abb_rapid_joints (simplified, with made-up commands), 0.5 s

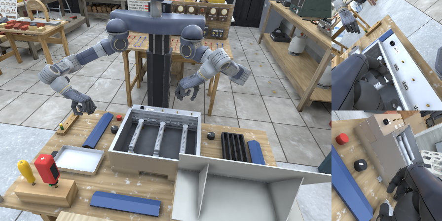R joints 59 70 -69 78 107 -86 -95, 517 -243 130, 34 17 -93, -25 96 8, 10, tips 18 29 107, 18 65 108, 6 43 74, -10 40 66, -21 39 60. L joints 62 78 -59 98 113 -100 -49, 400 222 223, 0 0 -100, 0 100 0, 35, tips 15 -22 124, 24 -72 125, 6 -72 125, -10 -40 66, -21 -39 59. Torso joints 523. Base. Camera 1217 229 761, -79 -10 -61, -15 99 4
T_ROB_R: MoveAbsJ [58.9,69.6,-68.5,77.7,107.3,-85.9,-95.5], v10, fine, tool0;
T_ROB_R: g_MoveTo 10.4;
T_ROB_R: Set_thumb [17.8,28.9,106.5];
T_ROB_R: Set_index [17.6,65.2,108.1];
T_ROB_R: Set_middle [6.0,43.4,74.5];
T_ROB_R: Set_ring [-9.7,40.3,65.8];
T_ROB_R: Set_little [-21.4,39.1,59.9];
T_ROB_L: MoveAbsJ [62.3,78.1,-59.2,97.6,112.6,-99.7,-48.8], v10, fine, tool0;
T_ROB_L: g_MoveTo 34.5;
T_ROB_L: Set_thumb [14.8,-22.1,124.1];
T_ROB_L: Set_index [23.8,-71.6,124.9];
T_ROB_L: Set_middle [6.2,-71.8,124.8];
T_ROB_L: Set_ring [-9.7,-39.9,65.8];
T_ROB_L: Set_little [-21.5,-39.0,59.5];
Set_torso [523.5];
Set_base [0.0,0.0,0.0];

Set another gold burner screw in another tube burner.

T_ROB_R: MoveAbsJ [67.8,70.3,-69.4,67.4,111.0,-104.1,-120.5], v300, fine, tool0;
T_ROB_R: g_MoveTo 10.5;
T_ROB_R: Set_thumb [17.7,29.1,106.6];
T_ROB_R: Set_index [17.4,64.6,107.9];
T_ROB_R: Set_middle [5.7,43.7,74.0];
T_ROB_R: Set_ring [-10.0,40.4,65.4];
T_ROB_R: Set_little [-21.3,39.1,59.9];
T_ROB_L: MoveAbsJ [62.2,78.1,-59.2,97.5,112.6,-99.8,-48.8], v10, fine, tool0;
T_ROB_L: g_MoveTo 34.7;
T_ROB_L: Set_thumb [14.9,-22.7,124.1];
T_ROB_L: Set_index [23.8,-71.6,124.8];
T_ROB_L: Set_middle [6.1,-71.8,124.8];
T_ROB_L: Set_ring [-9.8,-39.8,65.8];
T_ROB_L: Set_little [-21.1,-39.1,59.0];
Set_base [0.2,-0.1,0.0];
